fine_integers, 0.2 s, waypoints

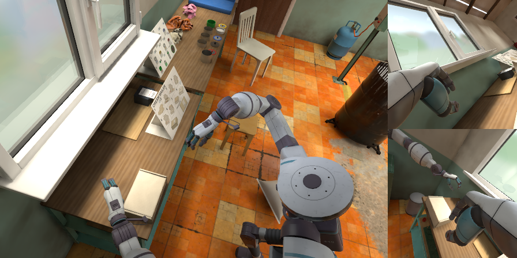R 620 -221 306, 13 12 -98, 70 69 17, 31, tips 22 32 153, 30 83 155, 6 83 155. L 935 104 232, 56 -55 -62, -46 41 -78, 31, tips 22 -32 153, 30 -84 154, 6 -84 154. Base. Camera 565 531 1328, 7 -64 -77, -95 -27 13
61955,-22082,30597,11869,28226,2471,3084,2167,3191,15327,2970,8312,15465,624,8319,15470,93456,10352,23158,-10284,23578,-11563,3139,2158,-3204,15313,2963,-8376,15422,577,-8390,15406,0,0,0

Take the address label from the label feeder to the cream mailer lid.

61969,-22093,30582,11870,28224,2483,3097,2157,3222,15323,2969,8335,15470,624,8261,15427,93552,8756,25729,-8730,22856,-13348,3152,2172,-3191,15315,3039,-8367,15465,575,-8390,15402,-6,-7,-1
